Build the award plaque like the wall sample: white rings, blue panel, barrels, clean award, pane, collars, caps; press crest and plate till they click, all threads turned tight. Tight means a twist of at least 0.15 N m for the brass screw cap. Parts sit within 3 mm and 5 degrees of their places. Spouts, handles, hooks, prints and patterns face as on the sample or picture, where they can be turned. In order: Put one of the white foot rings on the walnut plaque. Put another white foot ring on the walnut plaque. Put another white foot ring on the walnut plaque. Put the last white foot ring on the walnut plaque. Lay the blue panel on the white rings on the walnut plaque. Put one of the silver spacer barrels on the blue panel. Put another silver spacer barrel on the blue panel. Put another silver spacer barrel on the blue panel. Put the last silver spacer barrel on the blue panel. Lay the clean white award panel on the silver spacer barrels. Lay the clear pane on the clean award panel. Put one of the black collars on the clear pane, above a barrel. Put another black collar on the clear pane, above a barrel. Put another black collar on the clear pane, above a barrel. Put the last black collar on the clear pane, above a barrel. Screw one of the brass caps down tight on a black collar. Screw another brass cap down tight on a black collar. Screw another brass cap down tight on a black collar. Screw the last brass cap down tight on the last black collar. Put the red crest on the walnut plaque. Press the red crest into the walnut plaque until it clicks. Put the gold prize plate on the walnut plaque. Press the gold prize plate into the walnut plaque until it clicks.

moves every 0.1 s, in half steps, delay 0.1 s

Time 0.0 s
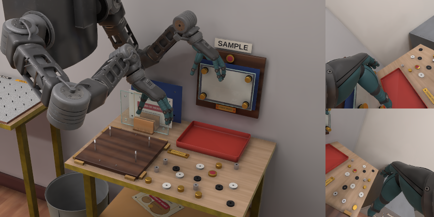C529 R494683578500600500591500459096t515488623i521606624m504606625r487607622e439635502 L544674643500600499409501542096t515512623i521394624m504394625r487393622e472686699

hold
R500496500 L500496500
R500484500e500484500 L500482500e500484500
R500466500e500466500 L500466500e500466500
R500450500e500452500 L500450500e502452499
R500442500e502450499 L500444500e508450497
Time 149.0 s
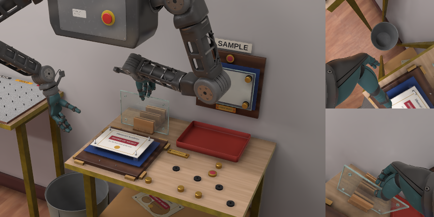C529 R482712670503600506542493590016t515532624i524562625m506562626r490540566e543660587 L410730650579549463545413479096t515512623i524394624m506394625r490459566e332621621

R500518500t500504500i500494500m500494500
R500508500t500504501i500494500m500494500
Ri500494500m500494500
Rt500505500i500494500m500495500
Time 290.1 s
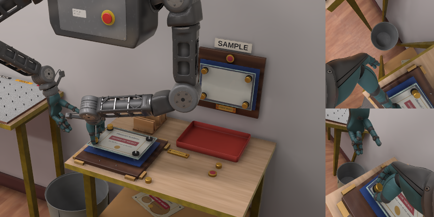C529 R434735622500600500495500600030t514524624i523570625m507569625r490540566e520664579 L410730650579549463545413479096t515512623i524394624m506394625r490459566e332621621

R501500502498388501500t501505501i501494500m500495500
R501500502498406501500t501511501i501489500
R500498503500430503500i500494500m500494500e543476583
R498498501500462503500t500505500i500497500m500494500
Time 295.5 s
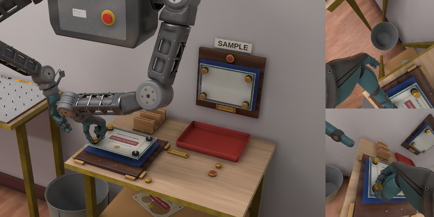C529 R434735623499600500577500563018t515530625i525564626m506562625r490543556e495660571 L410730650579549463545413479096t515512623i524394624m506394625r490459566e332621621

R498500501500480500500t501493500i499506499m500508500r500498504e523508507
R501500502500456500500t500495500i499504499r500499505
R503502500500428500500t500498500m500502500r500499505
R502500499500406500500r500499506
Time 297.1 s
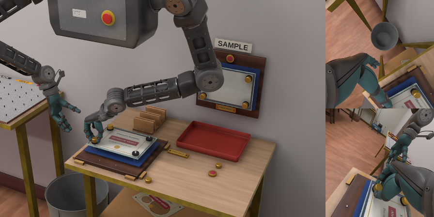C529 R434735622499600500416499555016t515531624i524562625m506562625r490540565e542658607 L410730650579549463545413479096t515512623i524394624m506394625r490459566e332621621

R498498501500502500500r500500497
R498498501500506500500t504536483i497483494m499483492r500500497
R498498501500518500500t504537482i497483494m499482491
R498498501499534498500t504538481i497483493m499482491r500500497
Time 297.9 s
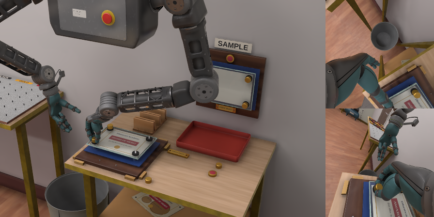C529 R434735622499600499447500585014t513532624i524561625m508563625r490541558e537661593 L410730650579549463545413479096t515512623i524394624m506394625r490459566e332621621

R500498503500568500500t508534484i497486495m498482491r500501499
R501498502499550498500i497487495r500501499
R501498502499528498500t508532486m498483492r500501499
Ri497488496r500501499
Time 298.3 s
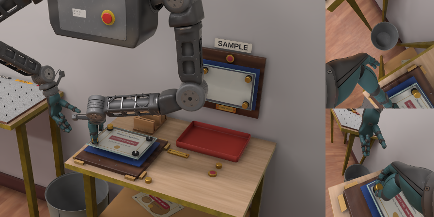C529 R434735622499600500487500599014t513532624i525561625m507563625r490542556e526663580 L410730650579549463545413479096t515512623i524394624m506394625r490459566e332621621

Rt508532486i497488495
hold
hold
hold
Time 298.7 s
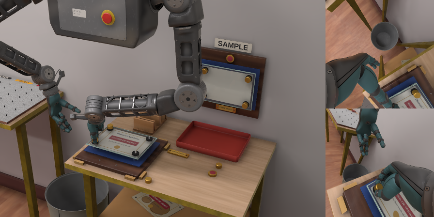C529 R434735622499600500490500599015t514532624i524561625m507563625r490543556e524664579 L410730650579549463545413479096t515512623i524394624m506394625r490459566e332621621

Rt508533485i497487495m498482491
R500498500500504500500
R500498500500518500500t508534484i497486495e482502496
R500498500499536498500t508536483i497485494
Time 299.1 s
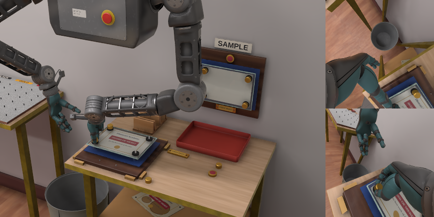C529 R434735622499600500491500600014t515532624i524561625m504562625r490543556e524664579 L410730650579549463545413479096t515512623i524394624m506394625r490459566e332621621

R498498501499554498500i497484494m501482491
R498498501499562498500
R500498500500556500500t507535483i497485494
R500498500500540500500t508534484
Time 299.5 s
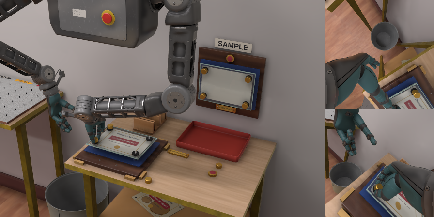C529 R434735623500600500527500596015t514532624i524561625m506563626r490543556e515664575 L410730650579549463545413479096t515512623i524394624m506394625r490459566e332621621

R502498499498520501500t508532485i497487495
R502498499497508500500
hold
Rt509533485i498486495m499480490
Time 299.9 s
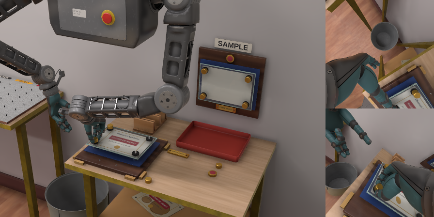C529 R434735623499600500539500592015t514532624i523561625m506564626r490543556e509663573 L410730651579549463545413479096t515512623i524394624m506394625r490459566e332621621

hold
hold
hold
R498498501498516501500t507532486e485500504
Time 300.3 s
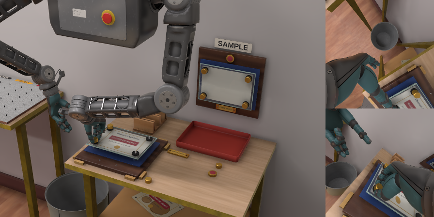C529 R434735623500600500539500592015t515532624i524561625m508564626r490543556e509663573 L410730650579549463545413479096t515512623i524394624m506394625r490459566e332621621

R498498501498534501500
R498498501498560501500t507531486i497487495
R497498500500578500500m497482490
R497498500500574500500t507531487
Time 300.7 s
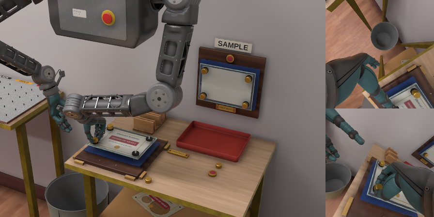C529 R434735623499600500564501577015t515532624i524561625m508563626r490543556e503662572 L410730650579549463545413479096t515512623i524394624m506394625r490459566e332621621

R497498500499556498500t508531486
R500498500497532500500t509534484i498485494m500481490
Rt509535483m500480489
Rt510536483i497485494m500479489
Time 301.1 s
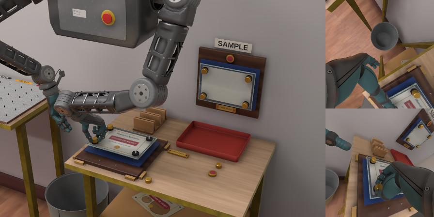C529 R434735623500600500586500552015t514533624i524561625m505564625r490543556e490659571 L410730651579549463545413479096t515512623i524394624m506394625r490459566e332621621

R500498500i496484494m502481490
Ri496482493m504485492
R500498503501500502500t506534483
Rt503531486i496482493m501487493
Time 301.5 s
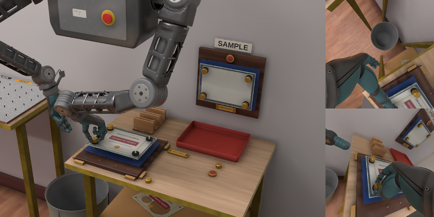C529 R434735622500600499586500552012t519534624i526563625m504559624r490543556e490659571 L410730650579549463544413479096t515512623i524394624m506394625r490459566e332621621

hold
Rt503529487m501488494
Rt501520492i496489496m500492496
R498498504t500505499i499497499m500498499
Rt500499500i500501500m500501500
R501498504t501497500i500503500m500503500
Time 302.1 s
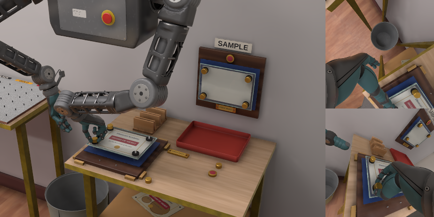C529 R434735622500600500586500551014t518533624i526564625m504560624r490543556e490659571 L410730650579549463545413479096t515512623i524394624m506394625r490459566e332621621

R501500504500492500500t500493500i500506500m500507500r500500501
R501500504500474500500t499492500i499507500m501509501r500499505e529510505
R501500502500448500500t498494500i498503500m502508501
R503500500500416500500t498498500i498500500m502502501r500499505
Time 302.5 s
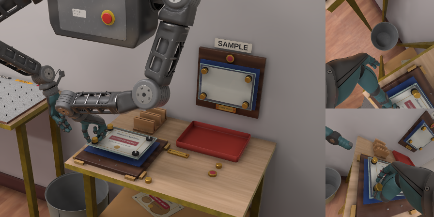C529 R434735623500600500579500561030t517525624i526571625m505569625r490542559e492660571 L410730650579549463545413479096t515512623i524394624m506394625r490459566e332621621

R502500499500394500500i499498500r500499505e614520514
R502500499500386500500r500499505
R503500500501384502500r500499503e625508545
R500500500501384502500t499500500r500499502
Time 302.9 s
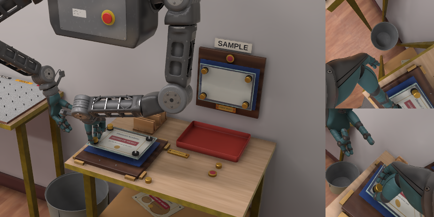C529 R434735623500600500521500598030t516524624i524569625m506569625r490541565e512663574 L410730650579549463544413479096t515512623i524394624m506394625r490459566e332621621

R501500502501384502500e612492578
R501500502498384501500
R501500502498390501500t500508500i500492500m500491500e583476612
R501500502498410501500t500507499i499497499m500497499
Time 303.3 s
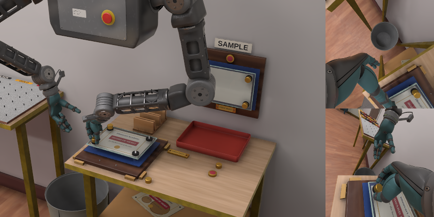C529 R434735623500600500444500583029t515524624i524569625m506569625r490540566e534662588 L410730650579549463545413479096t515512623i524394624m506394625r490459566e332621621

R500500503500436503500t500501500i500498500m500498500
R498498501498468501500t500499500i500495500m500499500
Rt500499500i500496500m500501500
Ri500495500m500501500
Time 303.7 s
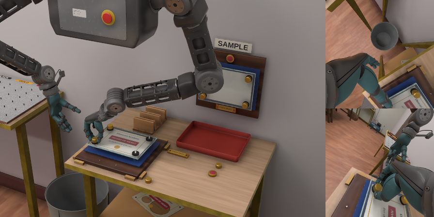C529 R434735623500600500417500556021t515528624i524563626m506564625r490540566e542658605 L410730651579549463545413479096t515512623i524394624m506394625r490459566e332621621

Rt501513497i499494498m500494498r500500499
R500502500500502500500t502521493i498491496m499489496r500500497
R500500500500506500500t502519494
R500500500500520500500t502521493i498489496m499492497r500500497
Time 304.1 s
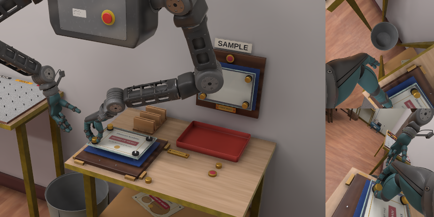C529 R434735622500600500418500557016t515530624i524562625m506562624r490540564e542658605 L410730650579549463545413479096t515512623i524394624m506394625r490459566e332621621

R498500501500540500500t503524491i498487496m500490496r500500497e484516447
R498500501500562500500t504528489i498485495m500488495
R498500501500576500500t505530487i497485494m500486493r500500497e453520412
R500498500500582500500
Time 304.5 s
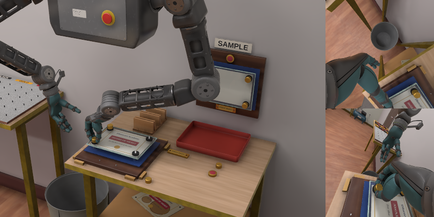C529 R434735622500600499439500579014t512531623i525560625m506562624r490540561e538661595 L410730650579549463545413479096t515512623i524394624m506394625r490459566e332621621

R500498500500580500500t510533484i496485493m499484492r500501497e435512431
R500498500502566499500t512537481i496483492m498482491
R501498502502546499500t513537481i497482492m498481490r500501498
R501498502500524500500i497482492r500501498
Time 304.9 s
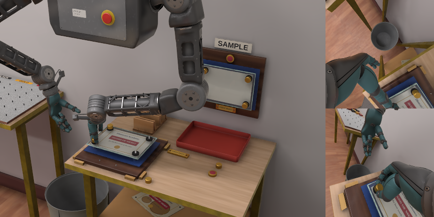C529 R434735622499600500484500599014t509533623i523560624m505563624r490541558e527663581 L410730650579549463545413479096t515512623i524394624m506394625r490459566e332621621

Rt514536482m501481491r500501499
hold
Rt514536482i496481492r500501499
R497498500500500500500t513535482m497483491
